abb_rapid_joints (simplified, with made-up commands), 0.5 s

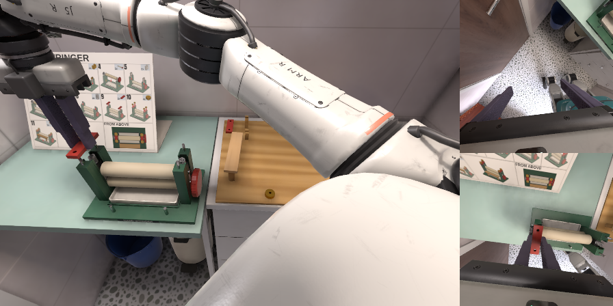R joints 104 9 -91 47 -81 100 89, 593 -102 1057, 0 0 -100, -77 -63 0, 23. L joints -12 129 43 110 135 -97 42, 335 286 1176, 0 0 -100, 0 -100 0, 128. Torso joints 359. Base. Head -48 42. Camera 126 -62 1335, 50 -55 -67, -74 -67 0
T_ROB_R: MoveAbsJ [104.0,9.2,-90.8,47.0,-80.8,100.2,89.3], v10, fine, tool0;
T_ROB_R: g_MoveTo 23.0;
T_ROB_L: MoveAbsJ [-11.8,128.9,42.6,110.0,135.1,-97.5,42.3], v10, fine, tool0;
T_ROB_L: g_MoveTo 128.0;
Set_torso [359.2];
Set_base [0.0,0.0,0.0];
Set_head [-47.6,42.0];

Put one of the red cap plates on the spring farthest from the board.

T_ROB_R: MoveAbsJ [102.8,10.1,-91.1,48.9,-81.2,98.9,90.3], v30, fine, tool0;
T_ROB_R: g_MoveTo 12.1;
